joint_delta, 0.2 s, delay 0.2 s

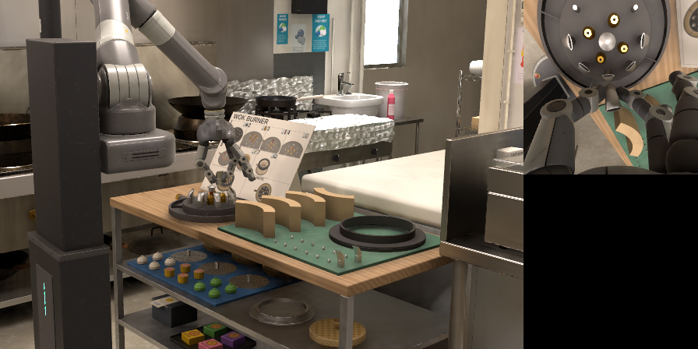R joints -77 49 -56 123 49 49 -13, 458 213 132, 5 -2 -100, 94 -35 5, 11, tips 0 -18 175, 30 95 176, 0 16 178, -30 96 176. Torso joints 889. Camera -743 -1751 632, 56 80 -21, 82 -57 1

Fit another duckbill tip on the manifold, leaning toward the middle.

R472517581415468479400489t500511496i500500500m500483493r500500500 T499
